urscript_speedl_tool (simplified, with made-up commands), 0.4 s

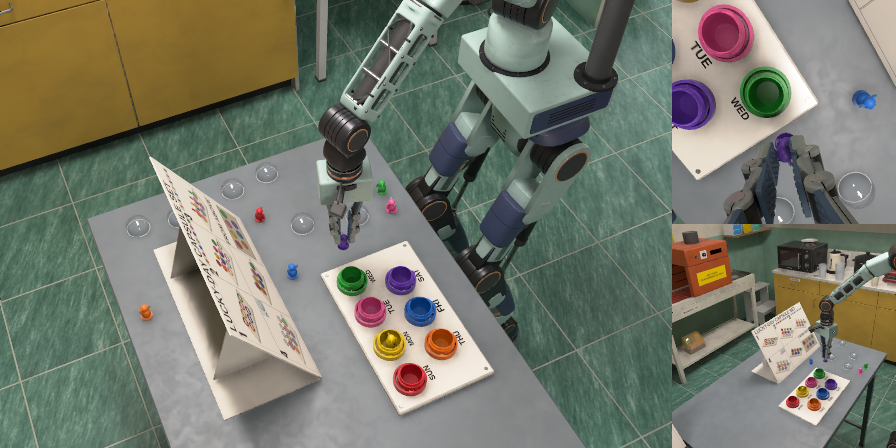R 13 1244 974, 0 100 0, -99 0 -12, 14. Base. Camera 2160, 0 78 62, 100 0 0

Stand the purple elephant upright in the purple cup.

speedl(in_tool([0.108, -0.185, 0.010, 0.00, 0.00, -0.63]), a=5)
rq_move(240)
set_base([0.000, 0.000, 0.000])
